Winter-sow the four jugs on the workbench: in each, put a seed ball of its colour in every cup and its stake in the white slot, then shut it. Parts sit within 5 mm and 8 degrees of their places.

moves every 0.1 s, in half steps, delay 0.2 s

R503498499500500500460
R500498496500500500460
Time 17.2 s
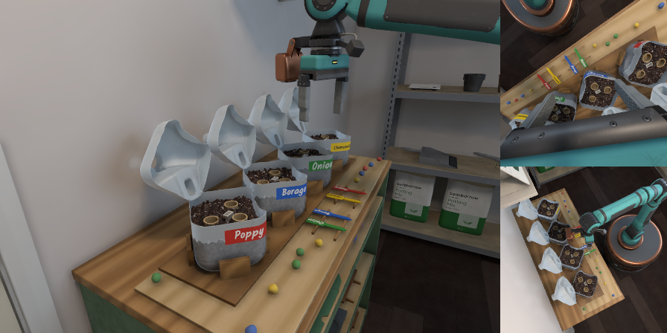C520 R540534420500600500423500437110

R497496486500500500460
R491506473501498503460
R483520459504496505469
R475542442510494511500
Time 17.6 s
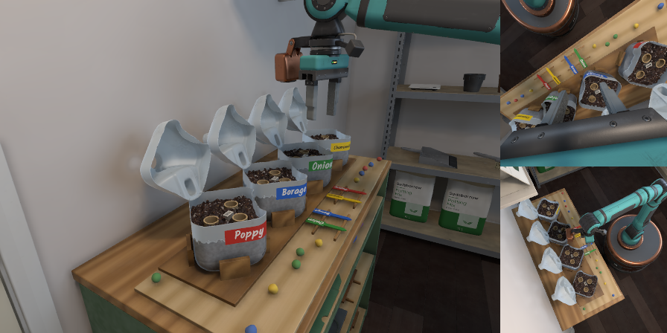C520 R539534419500600500423500437049

R465562427514492516500
R460580416518488521500
R457590410520486524500
R455596406523484528500
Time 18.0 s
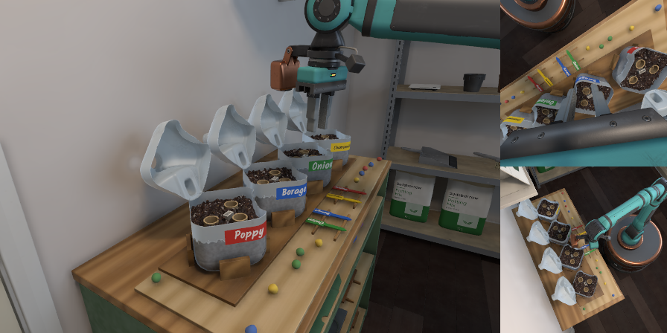C520 R535540410495600505425499434029

R453598405524482529500
R453598402525482532500
R453598402525482532500
R452596399525482532500
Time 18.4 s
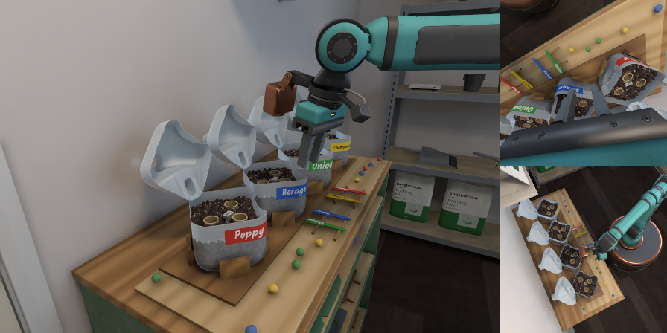C520 R528555396481597516431498428029

R453596398525480532500
R453594398525482532500
R453594398524482529500
R454592403521484527500
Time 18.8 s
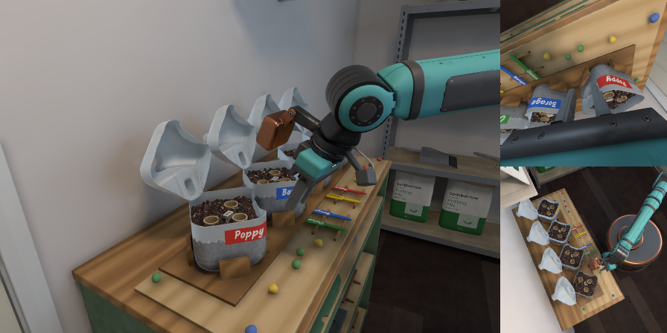C520 R520571381464589527438498421029

R458590413517486522500
R466582429513488517500
R473570448509492512500
R482552468
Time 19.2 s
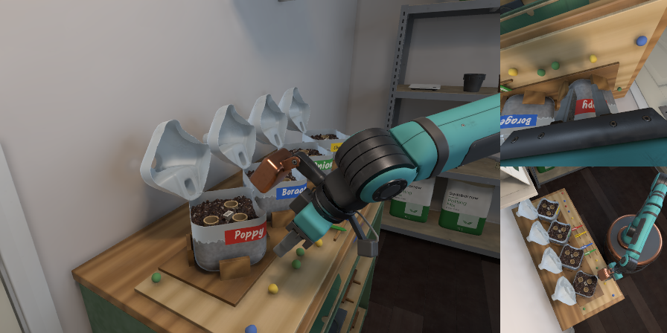C520 R512585366450580533445500417029

hold
hold
hold
hold
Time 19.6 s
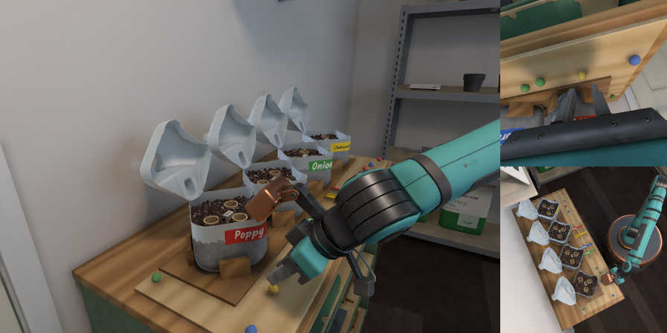C520 R509594361446577534447500415029

hold
hold
hold
R503494499
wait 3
R503500499
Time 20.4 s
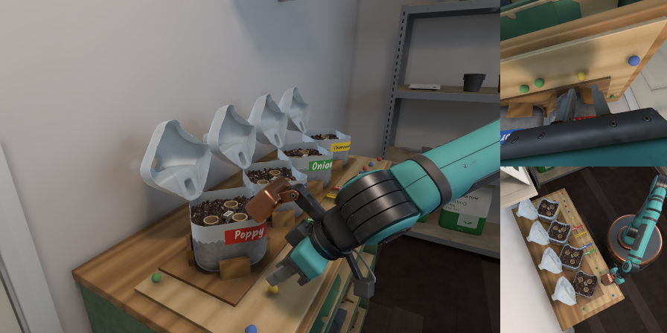C520 R509594361446577534447500415029

R501510503
R498524503
R494536506
R491540506
R494536506
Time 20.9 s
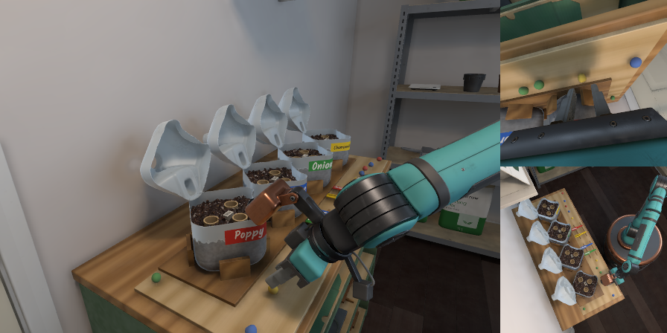C520 R509596361446577534447500415029

R497528505
R498516503
hold
hold
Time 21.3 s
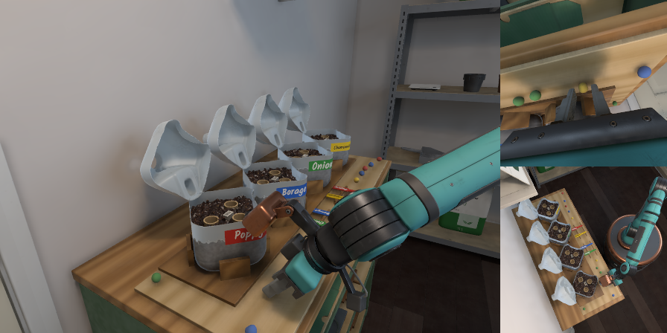C520 R507602362446577534447500415029

R503498499500500500497
hold
R503498499500500500497
hold
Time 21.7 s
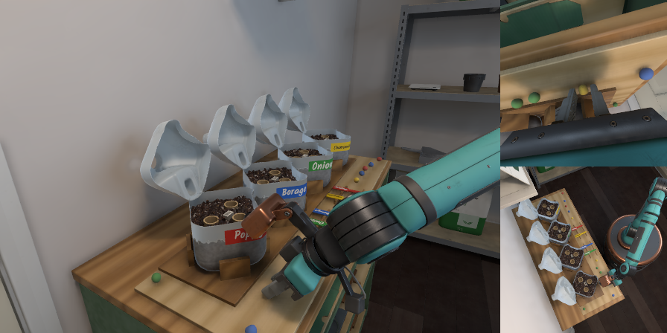C520 R507602362446577534447500415026

R503498499500500500497
hold
R503496499499500502497
hold
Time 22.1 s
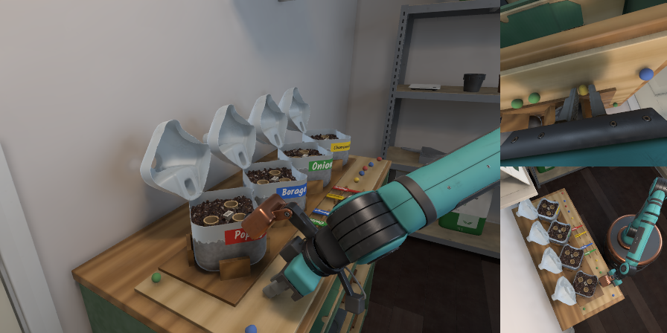C520 R507602362446577534447500415021

R502496501500500500497
hold
R503496502
R509484508
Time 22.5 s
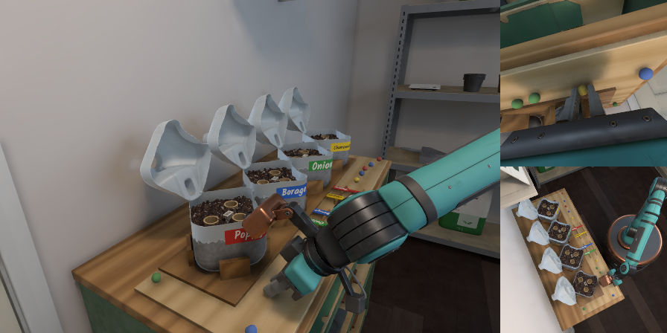C520 R507602362445577534447500415017

R517468518
R529448537
R540436558
R550428578
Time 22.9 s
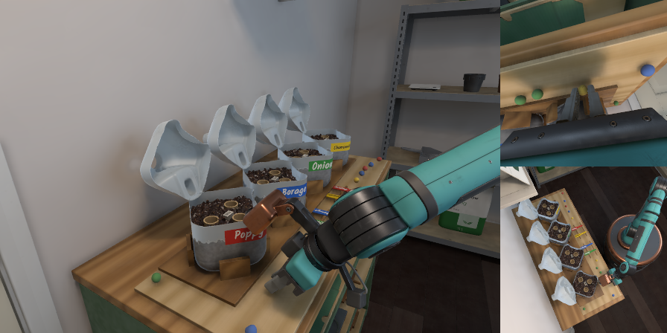C520 R508600364446577534447500415017

R557426597
R564426608500500500500
R566428617498500499500
R566432621
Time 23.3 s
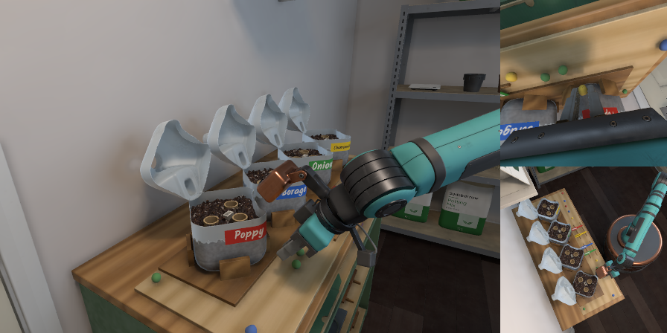C520 R515590376446577534447500415017

R564436625
R563440626501500498500
R562446628
R561448630501500498500
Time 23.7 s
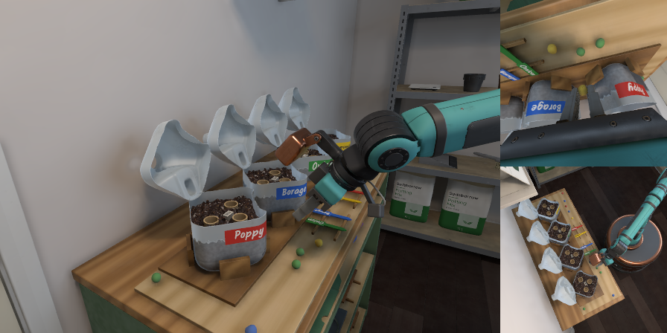C520 R525579395446578532448499415017

R559454633
R558458635499502497500
R556462636
R555466638
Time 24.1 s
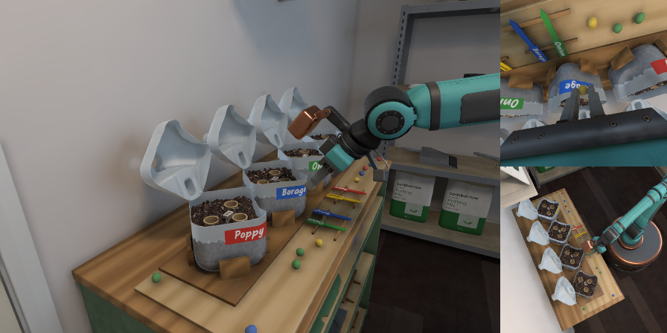C520 R534572415447578532448499415017

R554470640
R553474641501500498500
R552478643499500497500
R550482644
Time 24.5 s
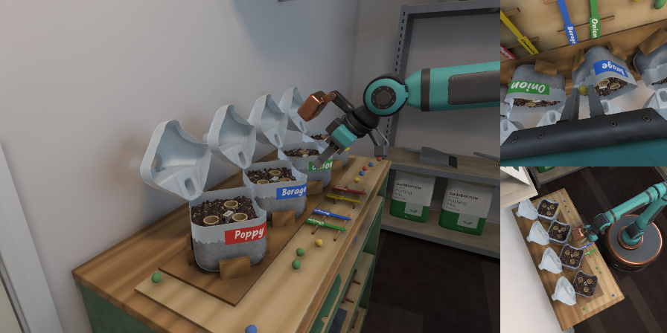C520 R544566439447579532448499415017

R548486646
R547490644499502497500
R546492646
R546496646
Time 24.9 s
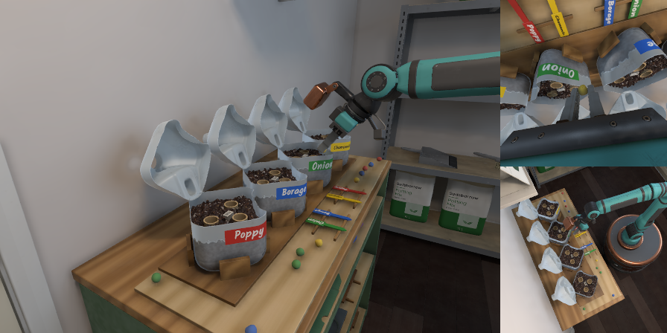C520 R550564458448580531448499415017

R544500645
R543504647501500498500
R541506646499500497500
R541508646
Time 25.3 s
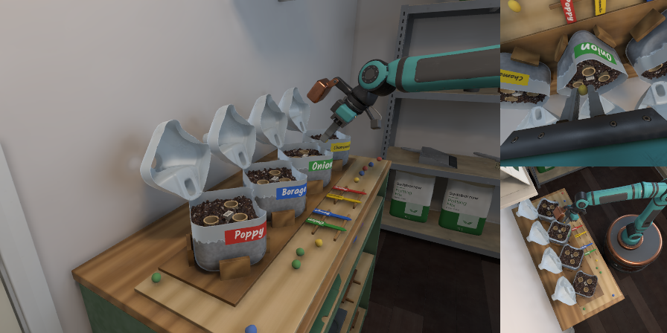C520 R557564481449580531447499415017

R540512645
R540516645501502498500
R537520645
R534524642501500498500
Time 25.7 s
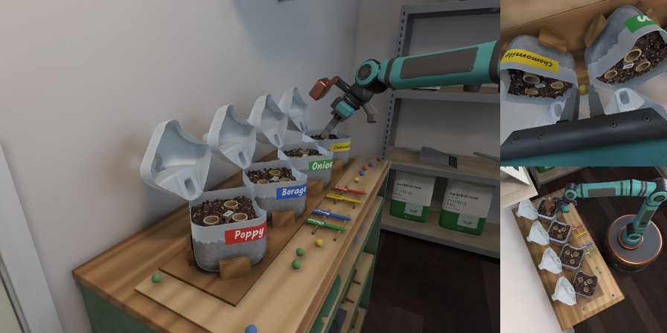C520 R563566504450581530448499415017

R533528636499500497500
R529530620
R524532602
R518530573
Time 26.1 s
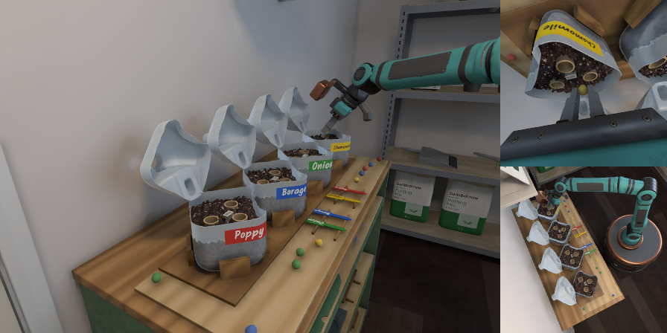C520 R569570526451582530448499415017

R513526548
R507518526
hold
hold
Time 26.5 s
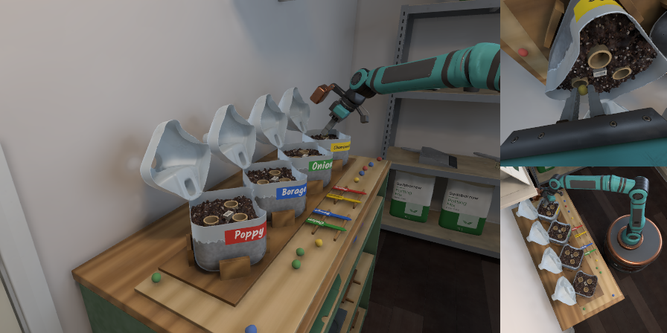C520 R572575538451582529448499415017

hold
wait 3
R498496496
R497496493
hold
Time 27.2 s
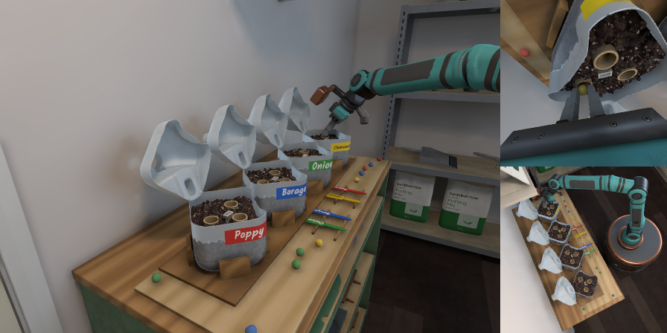C520 R572576539451582530447500415017

hold
R499498497
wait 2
R499496497500500500512
hold
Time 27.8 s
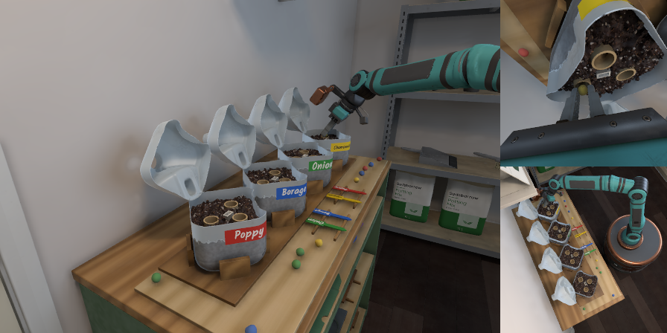C520 R571576538451582530447500415017

hold
hold
R506490501
R515476507
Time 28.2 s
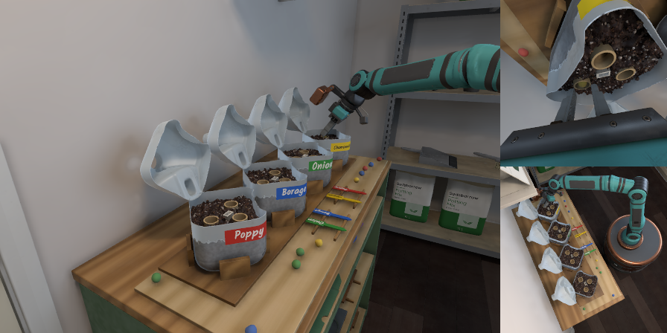C520 R571576538451582530447500415029

R533462518
R554454531
R574456544
R587466554
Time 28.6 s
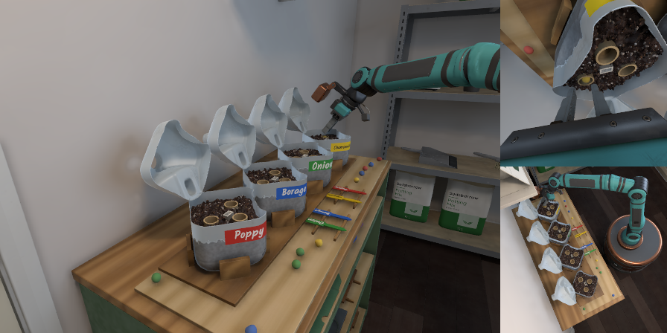C520 R574572540451582530447500415029

R587486554
R576508552
R561538545
R546570540
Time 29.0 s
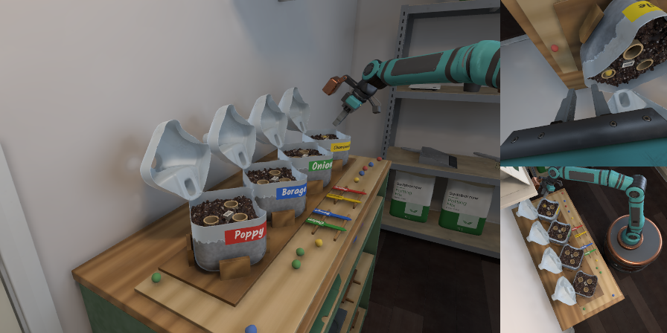C520 R587568548451582530448499415029

R534594533
R523606528
R515604521
R507590516
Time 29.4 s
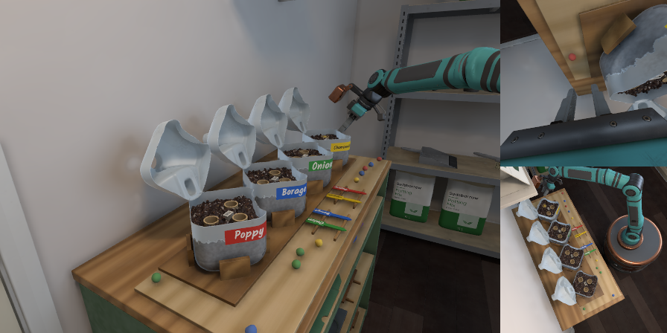C520 R594579555451582530448499415029

R502564508
hold
hold
R499502497
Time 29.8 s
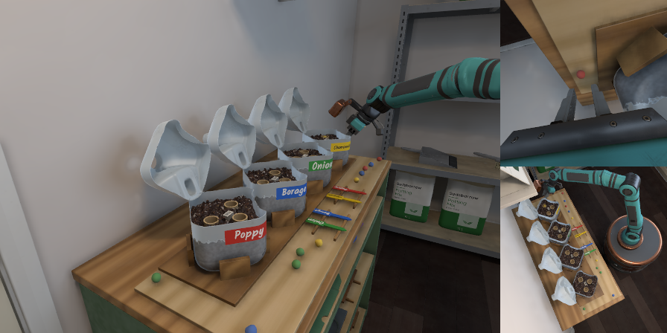C520 R595593558451582530448499415029

hold
hold
R496510500
R494524501
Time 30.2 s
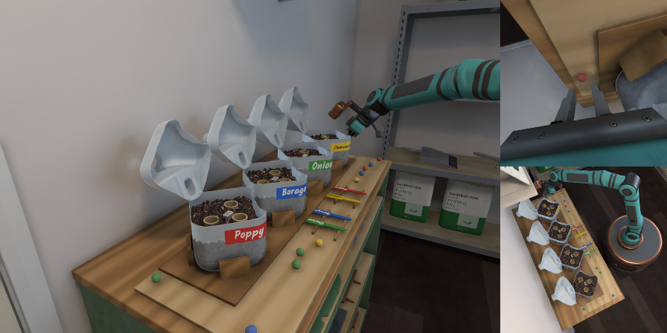C520 R595594558451582530447500415029

R491536504
R491540504503500499500
R491536504
R493528500
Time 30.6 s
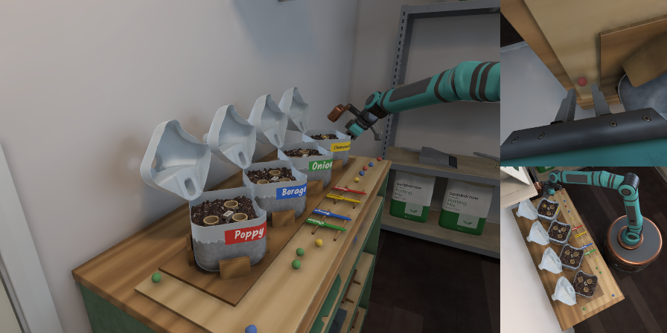C520 R594598559451582530447499415029

hold
R498506499
hold
R501498498500500500497
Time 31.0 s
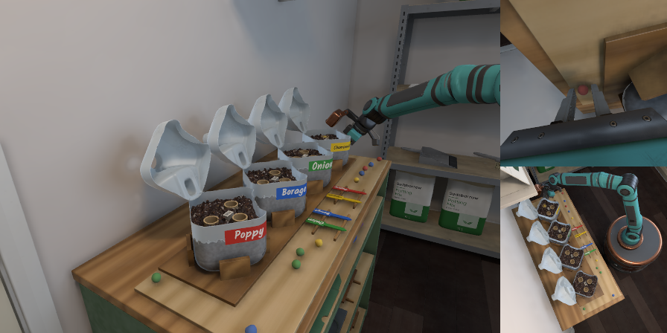C520 R593602559451582531447501415029

hold
R499498497500500500497
hold
R499498497500500500497
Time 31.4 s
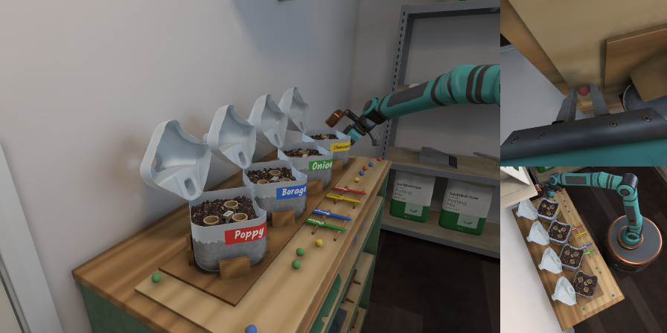C520 R593603559451582531447500415023

hold
R501496498500500500497
hold
R499496497500500500497
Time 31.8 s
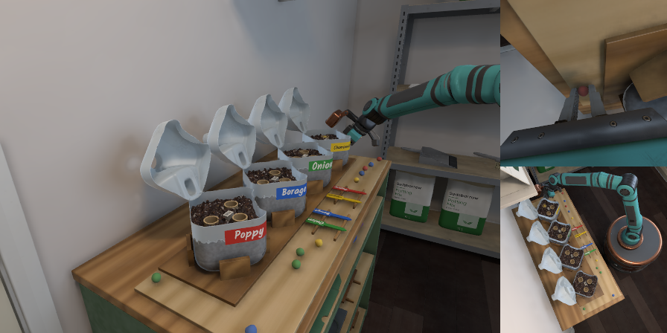C520 R593603559451582530447500415018

hold
R500494496
R505478489
R510460480
R519434462
R522414445
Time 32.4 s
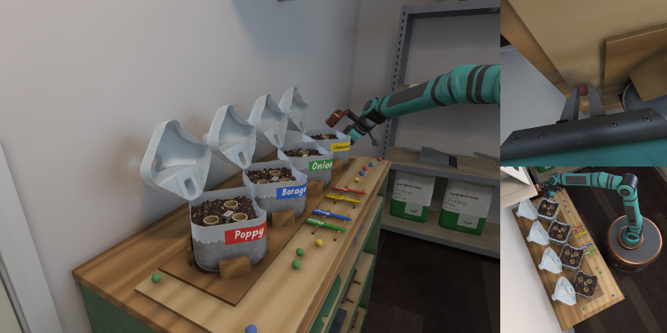C520 R593602559451582530447500415017

R523398425
R519390408
R512388397
R504392387
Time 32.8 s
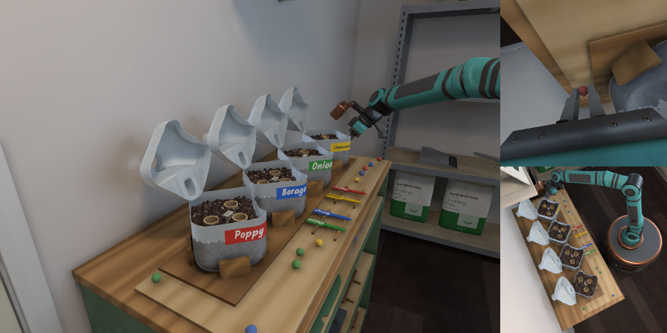C520 R596591552451582530447500415017

R492398380
R481404375
R472414372
R461422370
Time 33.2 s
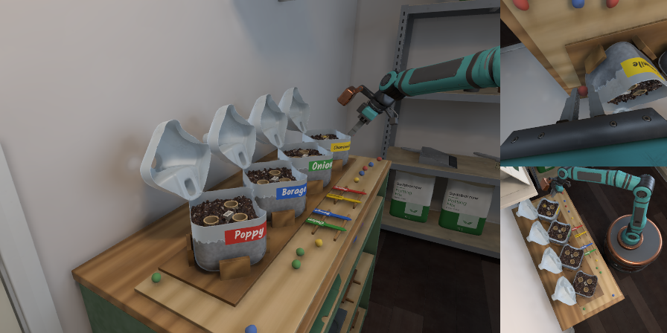C520 R598575536451582531447500415017

R451432366
R442442365
R433450366
R427458367
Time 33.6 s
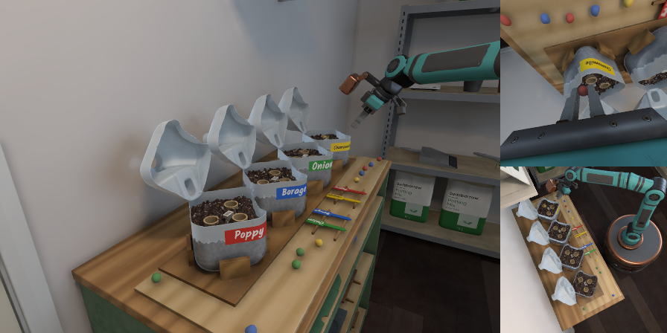C520 R592562516451582531447501415017

R419466369
R416472370
R410482371
R407486374
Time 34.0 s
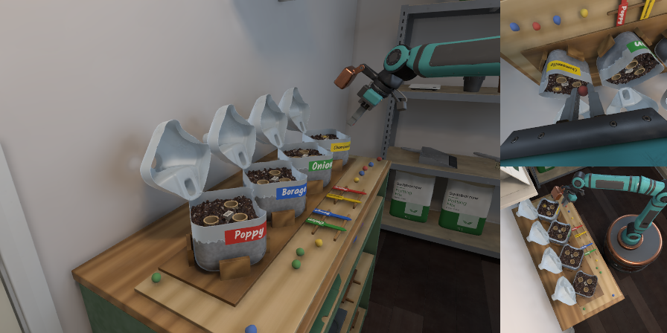C520 R581556496452582531447501415017

R402492378
R401498379
R399502383
R396504383
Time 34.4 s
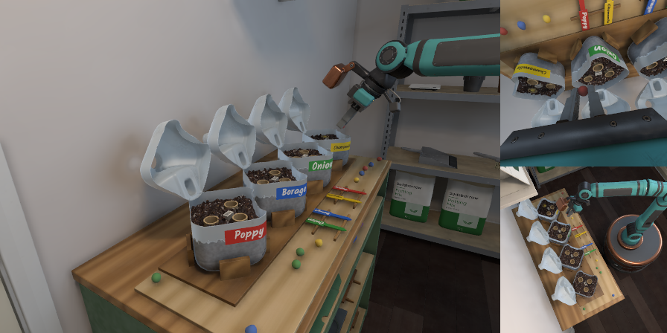C520 R567553477452582531447501415017

R395510385
R391514387
R392516390
R389518391
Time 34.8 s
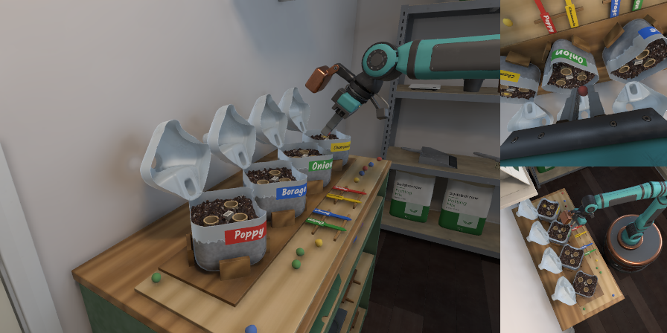C520 R551554459452582531447501415017

R389522391
R389522391
R390524394
R390526394
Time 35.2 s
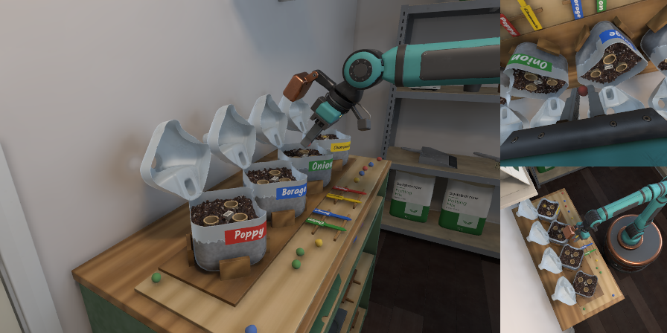C520 R534557442452582531447501415017

R388530395
R388530395
R388530395
R388530395
